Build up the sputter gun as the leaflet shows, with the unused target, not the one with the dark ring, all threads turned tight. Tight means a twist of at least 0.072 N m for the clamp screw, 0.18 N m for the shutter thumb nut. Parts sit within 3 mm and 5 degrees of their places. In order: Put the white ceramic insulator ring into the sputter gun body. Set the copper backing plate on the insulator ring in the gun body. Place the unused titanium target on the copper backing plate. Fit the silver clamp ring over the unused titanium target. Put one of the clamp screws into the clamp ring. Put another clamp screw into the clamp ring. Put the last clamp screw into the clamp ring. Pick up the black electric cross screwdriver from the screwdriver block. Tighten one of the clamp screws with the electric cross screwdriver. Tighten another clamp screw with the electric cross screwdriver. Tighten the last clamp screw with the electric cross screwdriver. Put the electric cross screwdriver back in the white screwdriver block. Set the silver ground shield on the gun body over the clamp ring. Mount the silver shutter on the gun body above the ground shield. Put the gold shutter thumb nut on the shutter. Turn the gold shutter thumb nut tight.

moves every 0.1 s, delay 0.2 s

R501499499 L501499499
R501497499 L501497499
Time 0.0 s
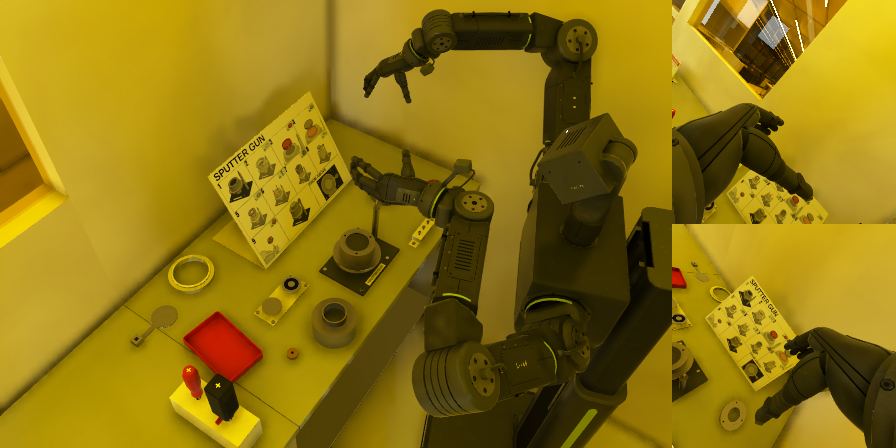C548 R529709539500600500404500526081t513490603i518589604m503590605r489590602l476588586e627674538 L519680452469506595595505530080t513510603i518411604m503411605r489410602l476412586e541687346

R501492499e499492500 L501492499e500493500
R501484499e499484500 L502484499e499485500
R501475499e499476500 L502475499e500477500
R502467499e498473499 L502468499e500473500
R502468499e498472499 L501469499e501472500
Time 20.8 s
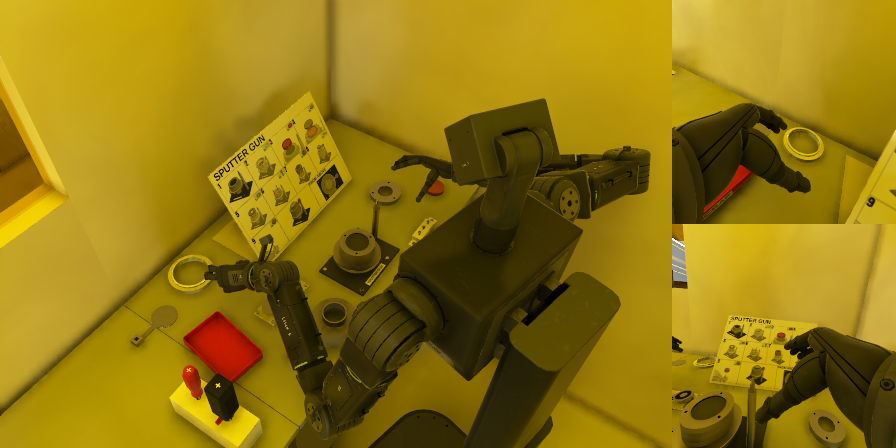C548 R543756514427565479441455567081t513490603i518589604m503590605r489590602l476588586e657719485 L435777464479567571597503526068t513502605i520423605m505419605r492466556l482467550e497772373

L484516510481512506500t500487500i500511500m500512500
L485516510481513506500t500490500i500505500m500510500
L484516510481513506500t500497500i500504500m500505500e473487510
L485516511481513506500t500497500m500503500e474486512
L485515510481512506500t500496499i500505499m500503499r500500499
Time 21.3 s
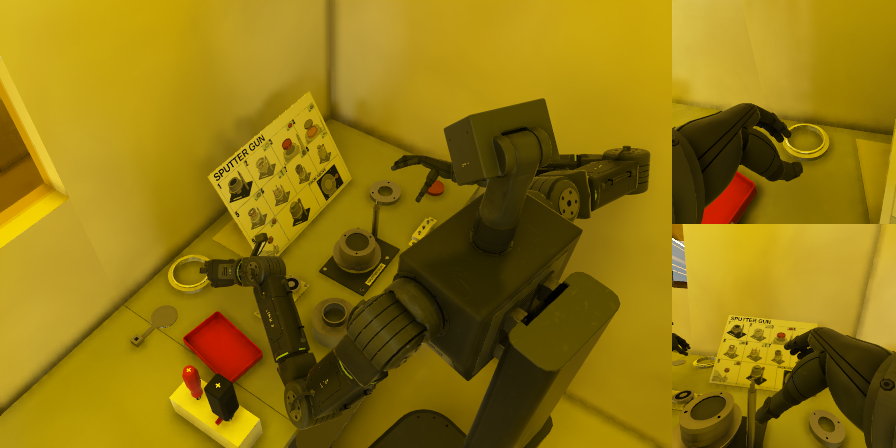C548 R543756514427565479441455567081t513490603i518589604m503590605r489590602l476588586e657719485 L429784468484582555599515508034t513484605i520438606m505437605r492466556l482467550e487768377

L485515511481512506500t500499500i500501500m500501500
L485516511482512506500t500499500
L485516511482513506500
L486516511482513506500
L486515510482512506500
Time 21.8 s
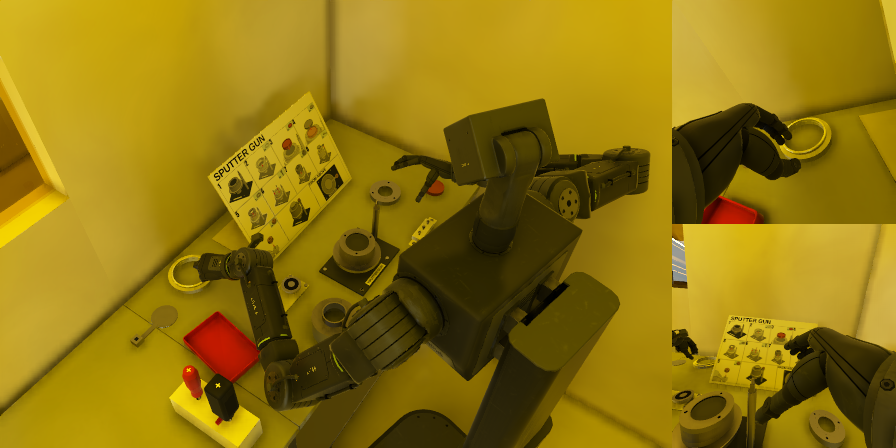C548 R543756514427565479441455567081t513490603i518589604m503590605r489590602l476588586e657719485 L423792473484593533596522485028t513481604i520441605m505440605r492466555l482467550e478763383

L488514509484511505500r500500501
L490510507487508504500
L493507504491506503500
hold
hold
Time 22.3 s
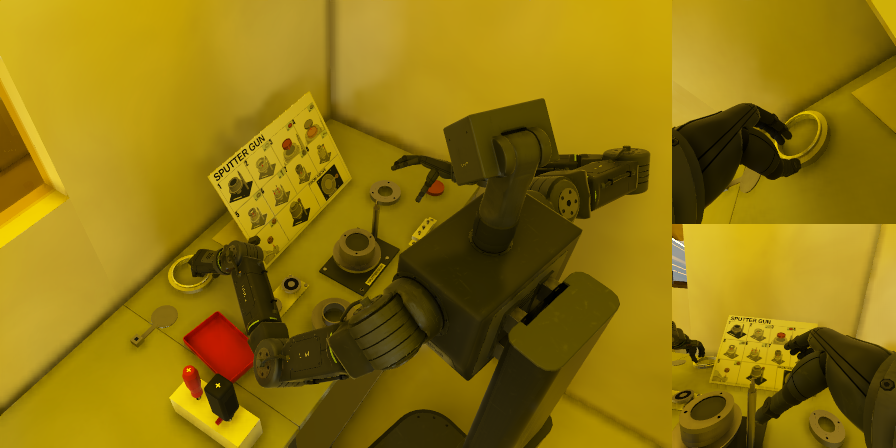C548 R543756514427565479441455567081t513490603i518589604m503590605r489590602l476588586e657719485 L417798476481597514591523465028t513481604i520441606m505440605r492466555l482467550e473758391

hold
hold
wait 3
L500507500
L500515500
L500519501
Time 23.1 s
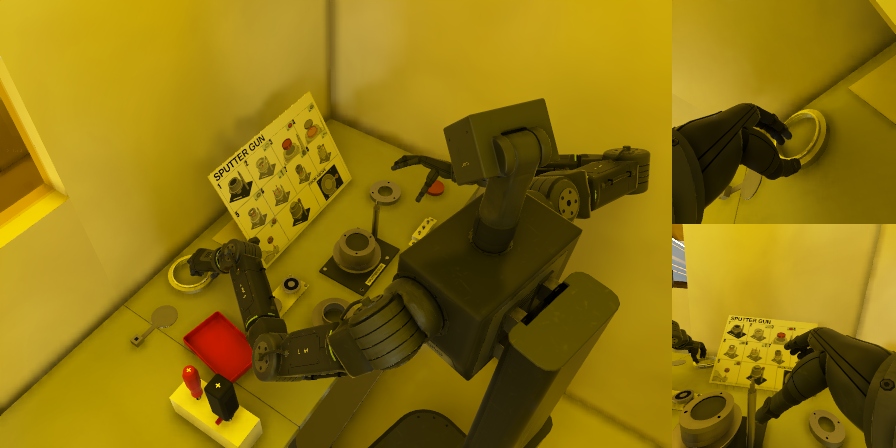C548 R543756514427565479441455567081t513490603i518589604m503590605r489590602l476588586e657719485 L416799477479597509589523460028t513481604i520441606m505440605r492466556l482467550e473757392

L501518500
L500515499
L501513498
L500508499
hold
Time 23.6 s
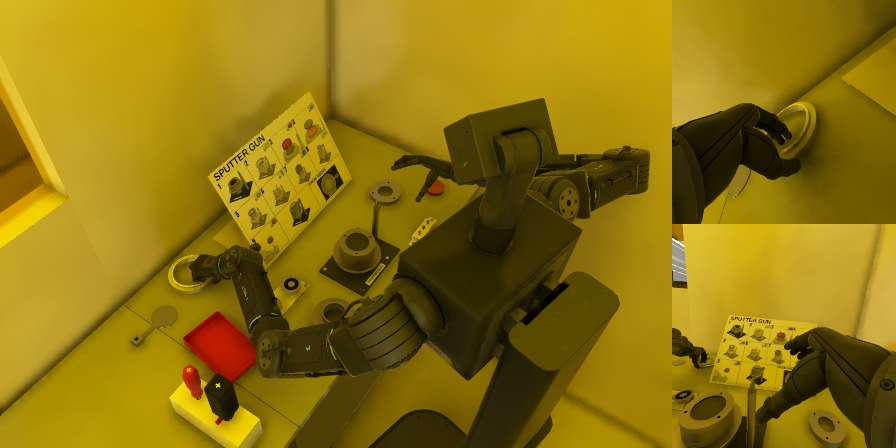C548 R543756514427565479441455567081t513490603i518589604m503590605r489590602l476588586e657719485 L416807478479597509589523460028t513481604i520441606m505440605r492466556l482467550e474757394

L500501499
Lt500498500i500504500m500503500
Lt500496500i500506500m500505500
Li500506500m500505500
Lt500496500i500506500m500505500
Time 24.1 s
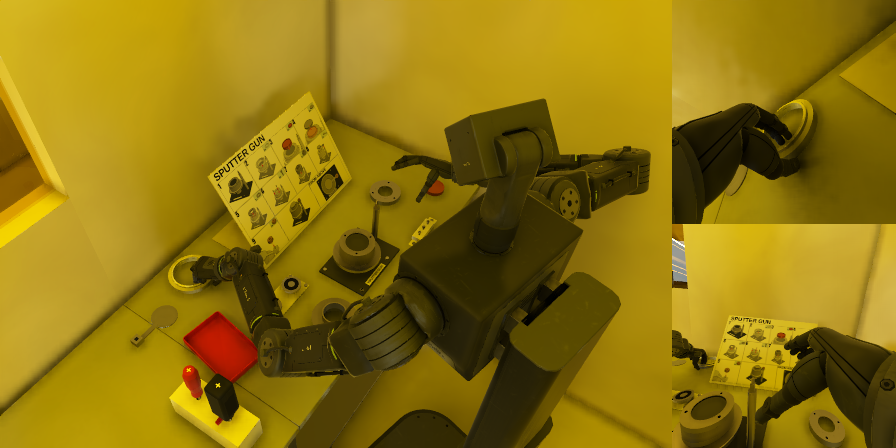C548 R543756514427565479441455567081t513490603i518589604m503590605r489590602l476588586e657719485 L416808478479597509589523460027t512480604i520441606m505441605r492466556l482467550e475757395

Lt500497500i500506500m500505500
Lt500497500i500506500m500505500
Lt500497500i500501499m500505500
Lt500496500i500500499m500505500
Lt501500500i500503499m500501499
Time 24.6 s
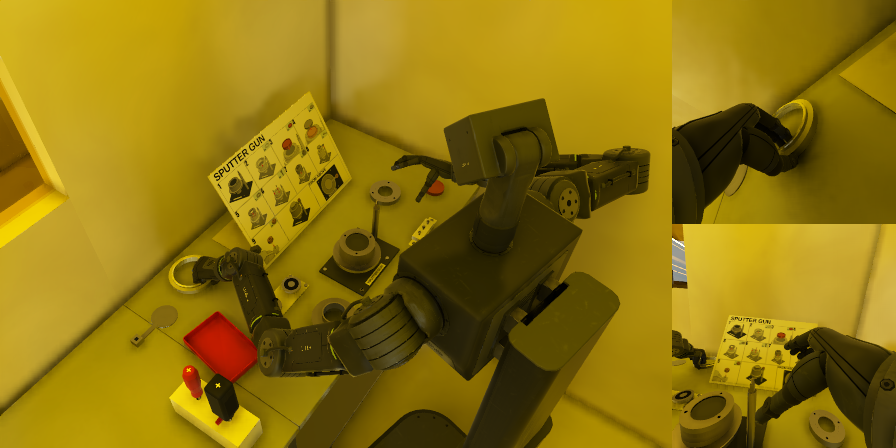C548 R543756514427565479441455567081t513490603i518589604m503590605r489590602l476588586e657719485 L416808478479597509589523460013t513475604i520450606m505449605r492466556l482467550e475757395

Lt501494498i499506499m500503498r500500499
Lt501488496i499509498m499506496r500500497l500500498
Lt501484494i498509497m499508496l501500498
L500498499t501485495
L500490499i498509497r500500498l501499498
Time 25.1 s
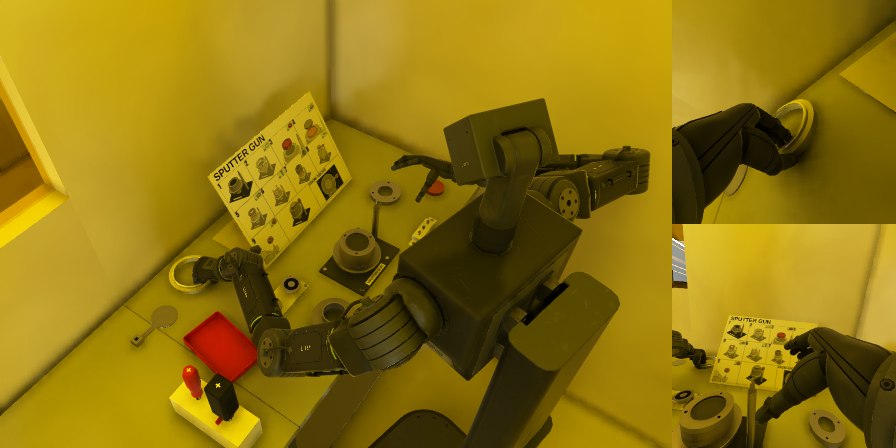C548 R543756514427565479441455567081t513490603i518589604m503590605r489590602l476588586e657719485 L416808478479597509589523460009t513473604i520452606m505451605r492466555l482467550e475757395

L500482499r500500498
L500478498t502485495m500507497r500500498l500500498
L500479498
L500485498r500500498l500500498
L500492499500500500500
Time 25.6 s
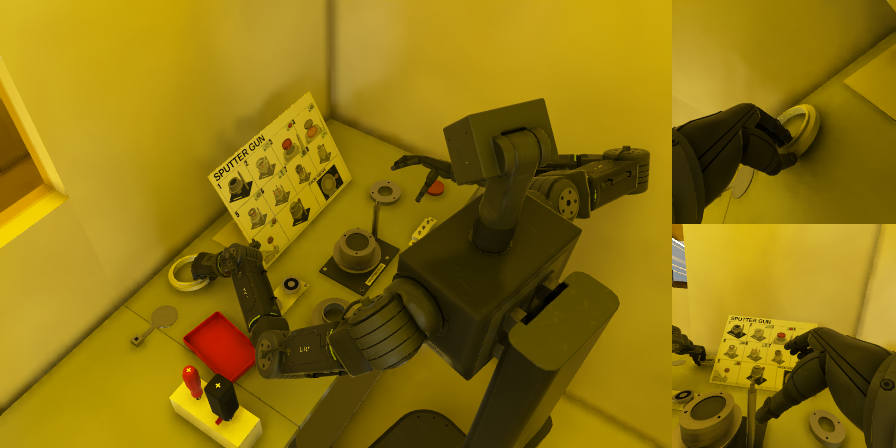C548 R543756514427565479441455567081t513490603i518589604m503590605r489590602l476588586e657719485 L416804478479597509589523460008t512473604i520452606m505451605r492466551l482466546e474757394

hold
Lm499508496r500499498l500500498
hold
hold
hold
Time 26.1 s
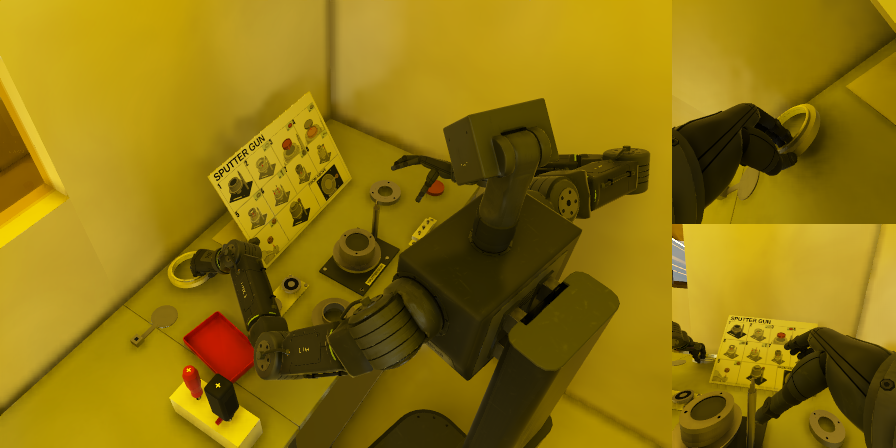C548 R543756514427565479441455567081t513490603i518589604m503590605r489590602l476588586e657719485 L416801478480598509589522460008t512472604i520452606m505451605r492466549l482466544e473757393

L510492493501503500500r499499499l500499500e497502487
L521484488501506501500e497505475
L535475481501509501500e497508461
L544469476501512501500
L550466473502513500500
L553465473502514500500
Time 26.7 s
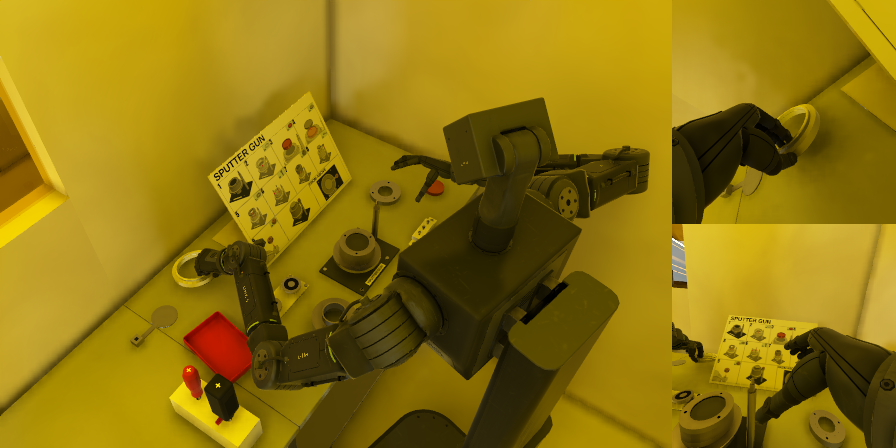C548 R543756514427565479441455567081t513490603i518589604m503590605r489590602l476588586e657719485 L420798476480597510587523457008t512472604i520452606m505451605r491465547l482465543e473758387

L555466475502515500500i498510496r500499499
L557467477502517500500
L560470482502519500500
L562474487502521500500e498496476
L563479494502522500500
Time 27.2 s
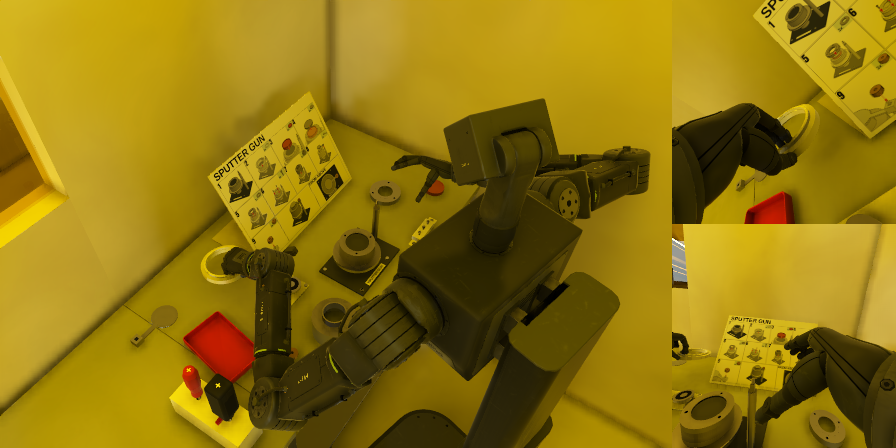C548 R543756514427565479441455567081t513490603i518589604m503590605r489590602l476588586e657719485 L443783465481597517576526440008t512472604i519452606m505451605r491464547l482465543e473760369

L561484500502523500500
L559489507502524500500
L557493511503524500500
L555496515503525500500
L554498516503524500500
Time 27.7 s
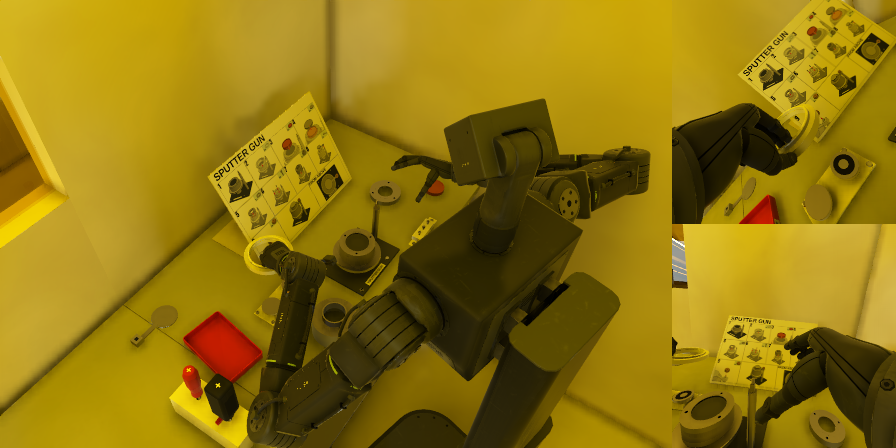C548 R543756514427565479441455567081t513490603i518589604m503590605r489590602l476588586e657719485 L468774464487596525554528420008t512472604i519452606m505451605r491464547l482465543e473760362

L554498517503524500500
L554499517503524500500
L554498518504525500500e499501520
L553499518504524500500e499500522
L549505516504522500500
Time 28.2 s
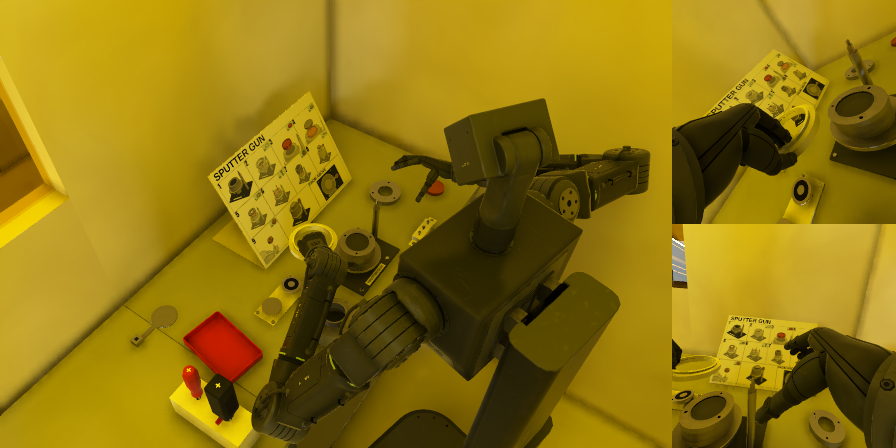C548 R543756514427565479441455567081t513490603i518589604m503590605r489590602l476588586e657719485 L491774471496595531524531408008t512472604i519452606m505451605r491464547l482465543e475761367

L542512513503519500500
L529519508502513500500t502486496i499511496m500507497
L515522503
L505517500
hold
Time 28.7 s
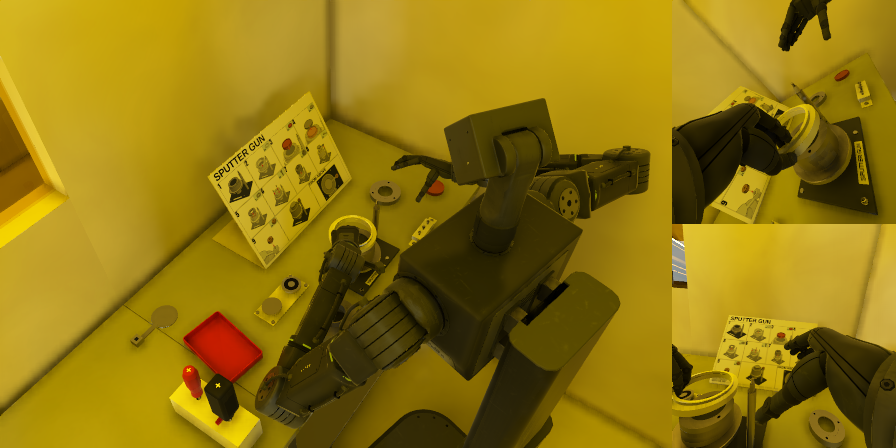C548 R543756514427565479441455567081t513490603i518589604m503590605r489590602l476588586e657719485 L510777478504594535496535406008t512472604i519452606m505451605r491464547l482465543e476762375

hold
hold
hold
hold
hold
